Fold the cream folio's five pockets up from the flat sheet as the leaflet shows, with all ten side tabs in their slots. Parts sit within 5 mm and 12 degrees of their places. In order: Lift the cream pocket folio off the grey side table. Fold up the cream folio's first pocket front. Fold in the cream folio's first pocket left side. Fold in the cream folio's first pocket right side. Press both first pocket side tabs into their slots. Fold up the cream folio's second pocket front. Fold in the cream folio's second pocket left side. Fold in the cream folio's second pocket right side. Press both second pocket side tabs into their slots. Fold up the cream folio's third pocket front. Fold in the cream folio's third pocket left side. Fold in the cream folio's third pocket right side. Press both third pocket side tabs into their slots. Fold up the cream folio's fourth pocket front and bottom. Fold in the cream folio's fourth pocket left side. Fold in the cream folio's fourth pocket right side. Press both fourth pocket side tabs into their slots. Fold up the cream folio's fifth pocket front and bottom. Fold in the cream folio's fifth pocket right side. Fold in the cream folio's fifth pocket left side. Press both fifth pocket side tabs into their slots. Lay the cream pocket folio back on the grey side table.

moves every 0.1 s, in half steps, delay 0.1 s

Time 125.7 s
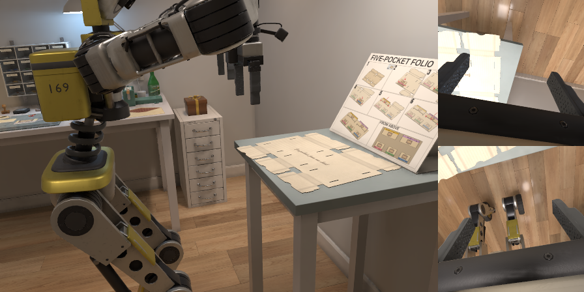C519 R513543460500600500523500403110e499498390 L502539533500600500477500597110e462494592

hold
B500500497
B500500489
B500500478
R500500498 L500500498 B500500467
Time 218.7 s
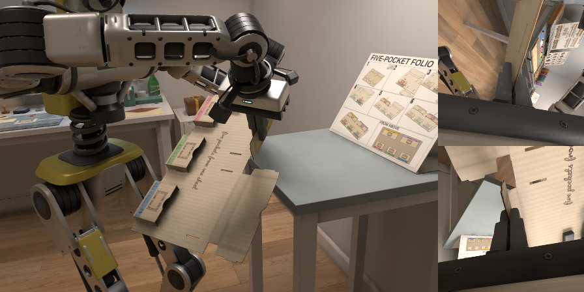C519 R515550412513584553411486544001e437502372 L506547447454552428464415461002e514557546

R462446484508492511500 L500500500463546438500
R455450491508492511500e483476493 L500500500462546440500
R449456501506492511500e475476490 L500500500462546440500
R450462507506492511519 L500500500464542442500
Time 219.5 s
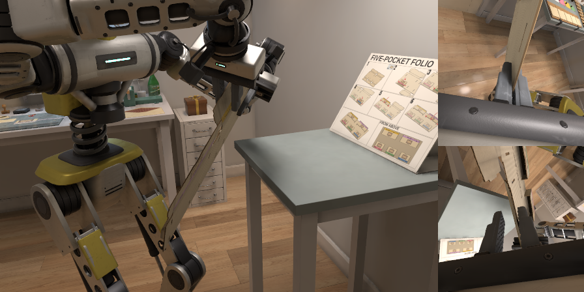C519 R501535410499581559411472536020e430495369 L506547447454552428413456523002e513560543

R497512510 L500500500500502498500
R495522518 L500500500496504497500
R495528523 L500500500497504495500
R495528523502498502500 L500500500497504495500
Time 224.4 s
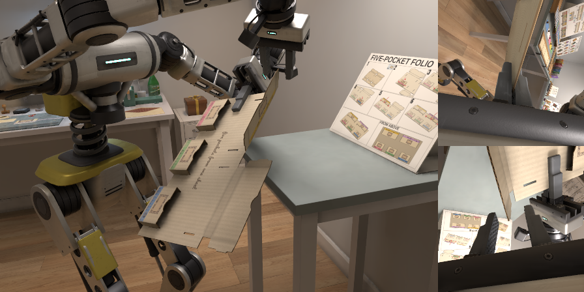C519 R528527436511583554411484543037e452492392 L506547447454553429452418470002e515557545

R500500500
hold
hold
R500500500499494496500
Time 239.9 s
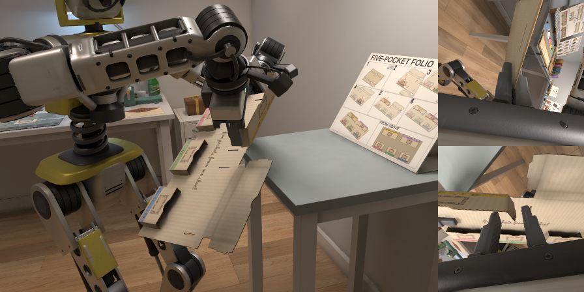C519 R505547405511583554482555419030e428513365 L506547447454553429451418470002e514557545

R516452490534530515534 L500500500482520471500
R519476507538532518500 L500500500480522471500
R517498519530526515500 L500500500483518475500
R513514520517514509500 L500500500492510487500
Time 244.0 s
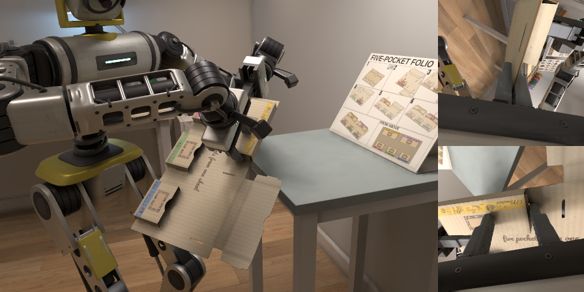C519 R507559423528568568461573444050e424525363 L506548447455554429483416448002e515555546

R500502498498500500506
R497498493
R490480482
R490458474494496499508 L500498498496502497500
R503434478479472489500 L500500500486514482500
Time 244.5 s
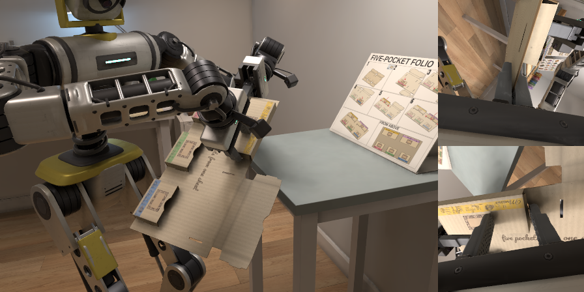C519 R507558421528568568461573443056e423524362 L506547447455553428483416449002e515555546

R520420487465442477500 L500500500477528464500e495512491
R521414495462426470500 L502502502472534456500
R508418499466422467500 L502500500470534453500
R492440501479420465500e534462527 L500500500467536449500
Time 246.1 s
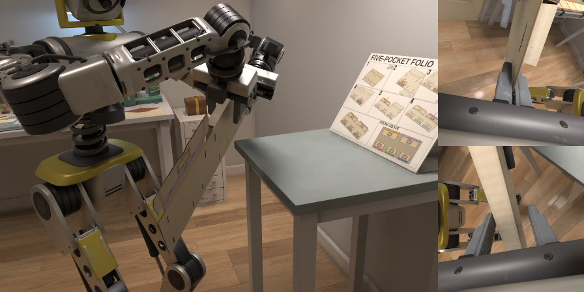C519 R499545432495580560589531466046e438520371 L506547447455553428411469534002e513561542

R500500500
L498500500500502500500
hold
hold
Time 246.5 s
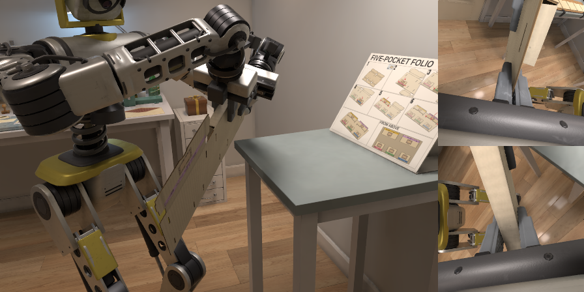C519 R499545432496580560589530466019e438520371 L506547447455553428411469533002e513561542

hold
R502500500500500500526
hold
R500500500
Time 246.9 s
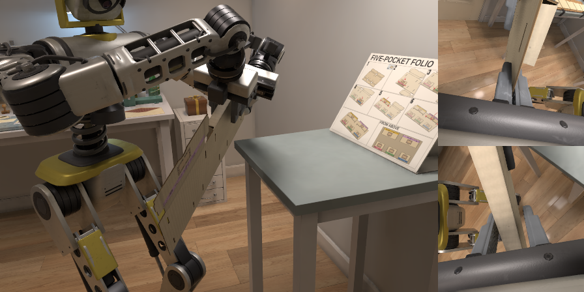C519 R499546432496580560589531466045e438521371 L506547447455553428411469534002e513561542

hold
R501476482
R503436450
R512402443498502498500 L505494509506490513500
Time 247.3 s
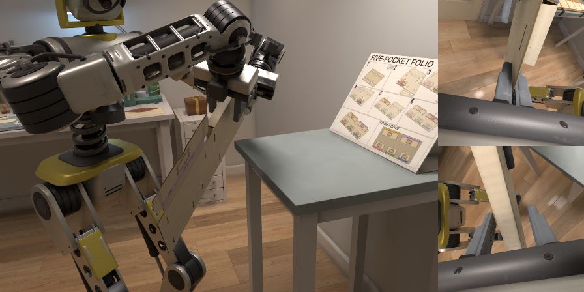C519 R499542429496580560589530466045e438520371 L506547447454553428411469534002e513561542

R524392463497504493500 L515484522521474533500
R530416464495504491495e510442514 L523474536526470542500
R528460429497504493500 L526468542519476533500e502478525
R525498397499504496500 L526468542513484522500
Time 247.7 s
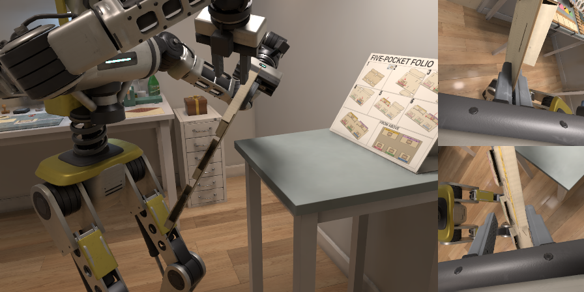C519 R504523419501581558589526463040e439508372 L509543452454553428417447514002e514557546

R525518386498502498500 L528468543510488516500
R522520404498502498495 L525472538506492511500
R516518432 L518478529505496507500
R510512459 L510488518503498505500
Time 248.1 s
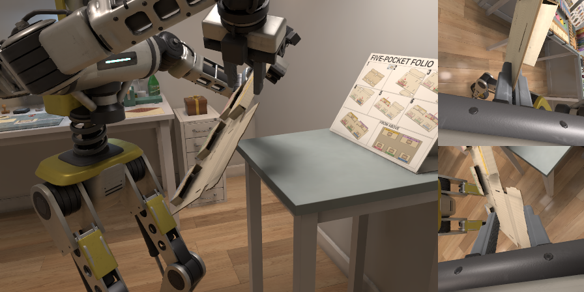C519 R509526397503581558589524462035e440507373 L515537461455553428422438504002e514553551

R505506482498500500500
hold
hold
hold
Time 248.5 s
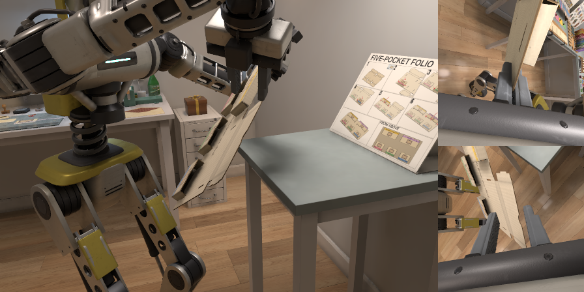C519 R510527394503582558589523461035e441506374 L516536462454553429423437502002e515551552

hold
hold
R502500500
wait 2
L500498500
hold
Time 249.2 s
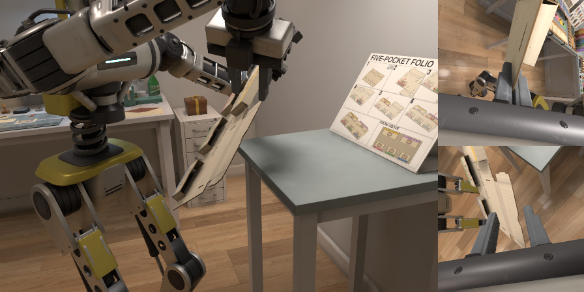C519 R510527394504582558589523461035e441506374 L516536462454553429423437502002e515551552

R493498503 L500500500496502497500
R467494519501496504500 L502500500485516478500
R438496537505494509500 L500500500474530458500
R434516553506494511500e455526463 L500500498470534453500
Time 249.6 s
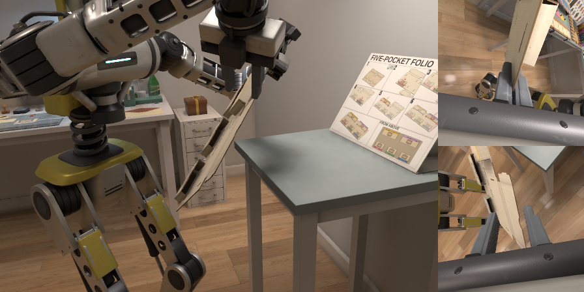C519 R505526397501581558589525463035e439507372 L516536462454553428417446513002e515552552

R447538559505494509500 L500500498475528462500
R470546550 L502500500487516478500
R489542537
R497524518
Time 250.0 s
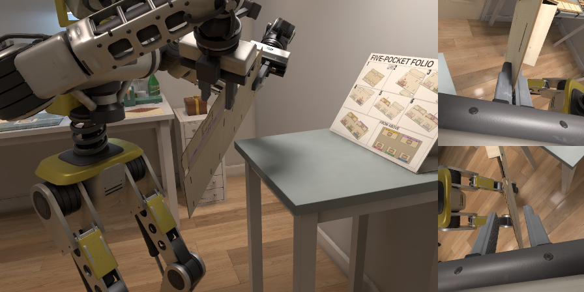C519 R496533408495580560589530467035e432513367 L516536462455553428411469534002e514554549

R499510506500500500464
hold
R500500500
L500500500498500500500
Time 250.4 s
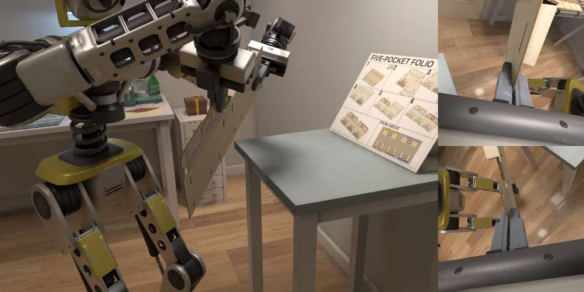C519 R496535409496580560589530466001e431515366 L516536462455553428411469534002e514554549

R504500499 L500500500501498504500
R523510493499504496500 L500500500515482524500
R544522490497506492500 L500500500528466546500
R552534491496508489500 L500500500534460558500
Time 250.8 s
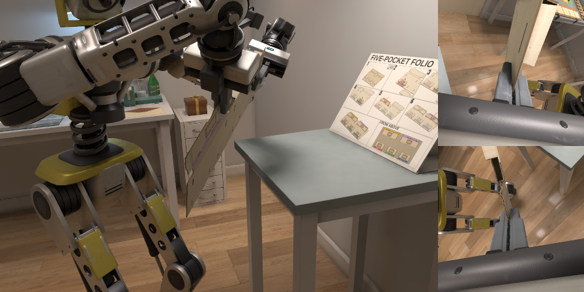C519 R499537408498581559589528465001e432515367 L516536462455553428413457523002e514554550

R551538497494508489500 L500498500534458559500e502486514
R546544503494508489500 L500498500534458558500
R541548510494508489500 L500498500534456558500
R536552517494508487500e502516502 L500498500534456559500
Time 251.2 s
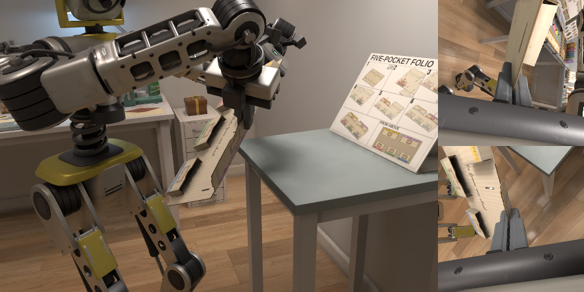C519 R509545408507583556589520459001e436518370 L516536462454553429437424483002e515550553

R529556522494508487500 L500498498534456559500
R520556527494508489500 L500498498534458559500
R512556532494508489500 L500500498534458559500
R503552537494508489500 L500500498534456558500
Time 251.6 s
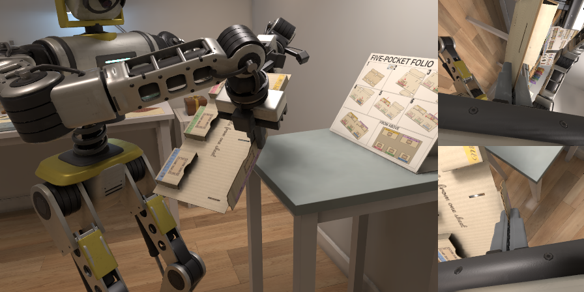C519 R515557413517584551588511453001e436523370 L516536462454553429484416448002e515545557

R496550540494508489500 L500498500536456558500
R488548543496508489500 L502500500536456558500
R482542540496506489500 L502502498532458555500
R486524526 L500500500519474533500
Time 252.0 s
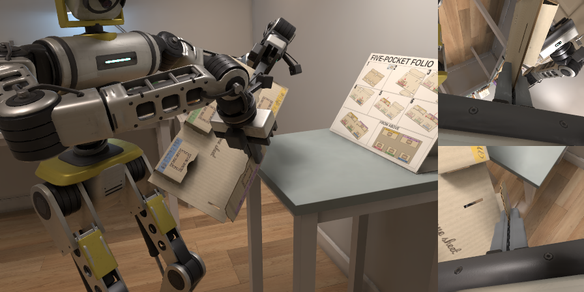C519 R514568422527585546585502447001e433529369 L516536462454553429535437431002e515540560

L500498500506490513500
hold
L502500500500498500500
R500498500500500498500
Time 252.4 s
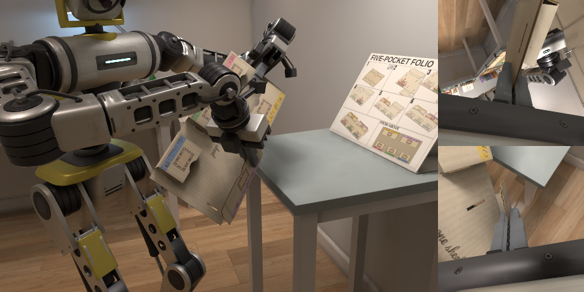C519 R513570424528585545585500447001e432530368 L516536462454552428546445430002e515538561

L502500500
hold
R501496496502498500500 L500500500497502495500
R509480479503496505500 L500500500483518475500
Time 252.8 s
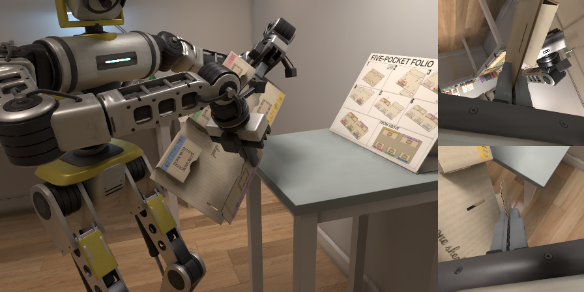C519 R513570424528585545584500446001e432530368 L516536462454552428546445430002e515538562

R516462462507494507500 L502500500471534451500e500524486
R515450456509492509500 L502500500462542440500
R506444456507490509500 L502500500461542438500
R496440461507490509500 L502500500461542438500
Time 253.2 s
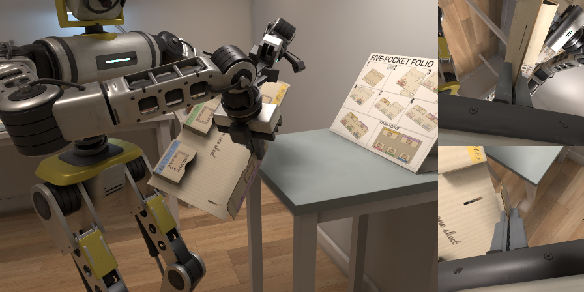C519 R515562416521585549587507451001e435527370 L515536462454552428506421439002e515542559

R487440466506492511500 L502500500463544438500
R478442471508492511500e502468498 L502498500463544438500
R471444478508492511500e497468495 L502500500461544438500
R462446484506492511500 L500500500461544438500
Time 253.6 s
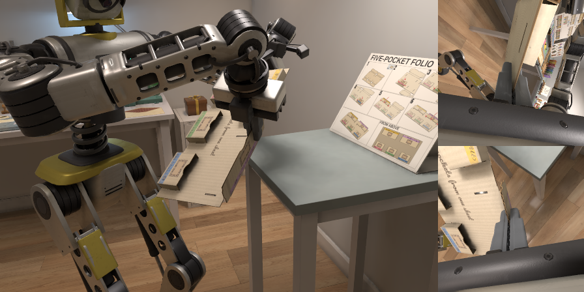C519 R512549409510583554589517457001e437521370 L516536462454553429452417470002e515547556

R455450491507492509500 L500500500460542440500e497530477
R448456498506492511500 L500500500460542440500
R449462505506492511519 L502498498462540442500
R467478505505494507500 L502498500475526462500
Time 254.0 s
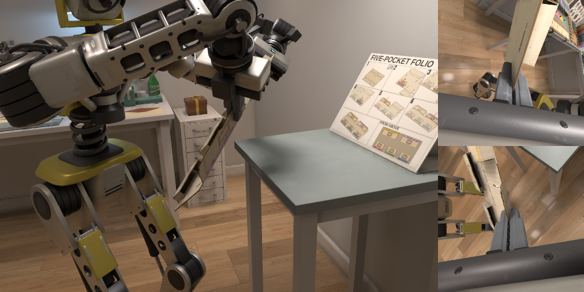C519 R502539408501581558589526462001e434516368 L516536462454552428418445512002e514552551

hold
R500500500
R500502502
R497512510 L498500500498502498500
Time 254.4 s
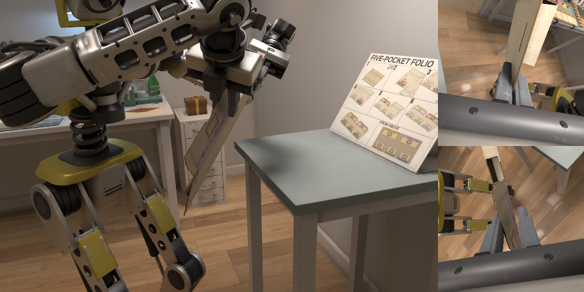C519 R499537408498581559589528464020e432516367 L516536462455552428413456522002e514554550

R495522520 L498500500499504496500
R495528523500500502500 L500498500497504495500
R495526521 L500498500496504497500
R495520518 L500500500496504497500
